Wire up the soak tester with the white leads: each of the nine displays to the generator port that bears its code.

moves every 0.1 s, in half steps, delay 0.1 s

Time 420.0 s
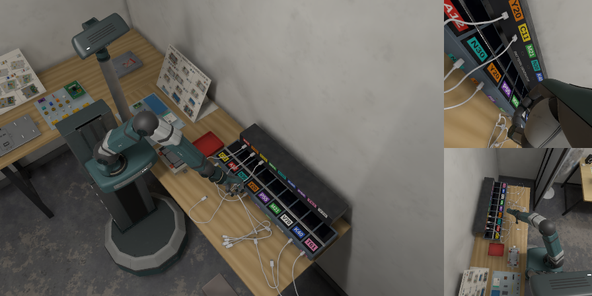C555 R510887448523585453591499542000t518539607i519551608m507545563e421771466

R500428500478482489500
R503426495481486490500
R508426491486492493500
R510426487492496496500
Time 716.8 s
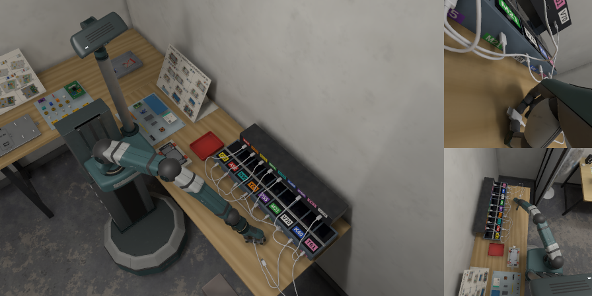C555 R529927403498597474600500492005t518532605i518560607m507544573e439820443

Rt500506499i501493498m500500497
R499498498t500503500i501495499m500500497
R499494498t500502500i501496499m500500497
R499488498m500500497
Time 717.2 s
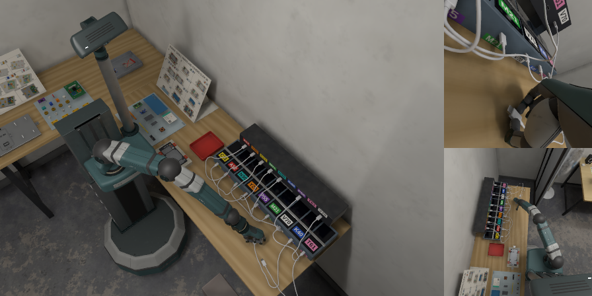C555 R529927403498597474600500492004t518533606i518560608m507544569e439819443

R500480500t499502499m500500497
R500480500m500500497
R500484500
R500492500
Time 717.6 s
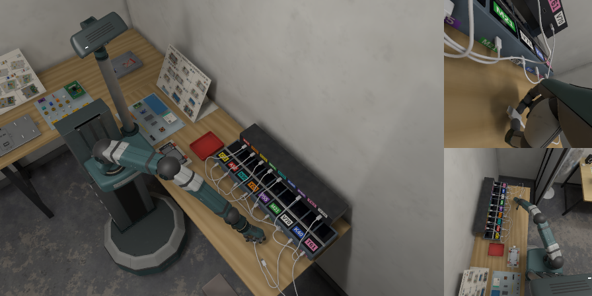C555 R529924403498597474600500492004t518533606i519560608m507544565e438817443

Rm500501499
hold
hold
R499498498504506499500
R499500498509514495500t500501499
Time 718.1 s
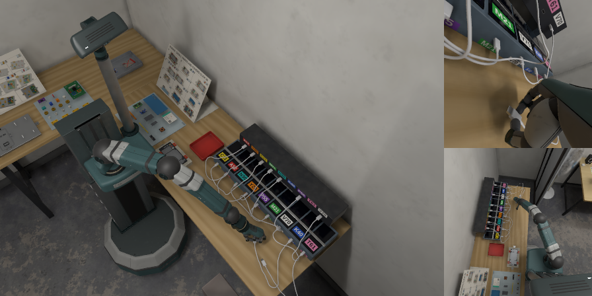C555 R529923403498597474600500491004t518533606i519560608m507545564e438816443

R499500498518524493500m500500501
R497502500524532491500i500497498
R497502500530542489500
R497504500534548488500t499500500m500500501
